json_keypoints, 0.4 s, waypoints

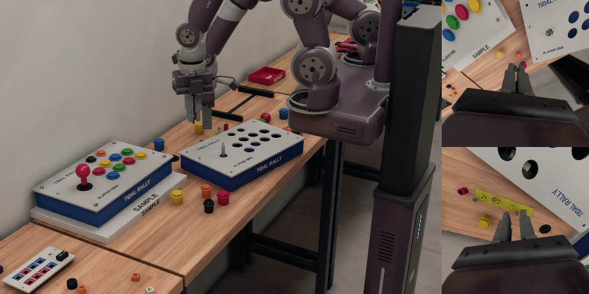R 472 25 79, -1 0 -100, -52 85 0, 21. L 351 286 230, 0 0 -100, -68 -74 0, 8. Base. Camera -485 1558 893, 46 -77 -44, -86 -51 -1
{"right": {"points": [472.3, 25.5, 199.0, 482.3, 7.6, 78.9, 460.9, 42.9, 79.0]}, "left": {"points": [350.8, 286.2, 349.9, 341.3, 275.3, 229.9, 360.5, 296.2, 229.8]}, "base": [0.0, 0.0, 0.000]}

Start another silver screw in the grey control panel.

{"right": {"points": [487.9, 37.0, 155.4, 501.1, 21.1, 35.4, 474.4, 52.7, 35.4]}, "left": {"points": [350.9, 284.6, 349.7, 344.1, 276.7, 229.7, 357.6, 291.4, 229.6]}}
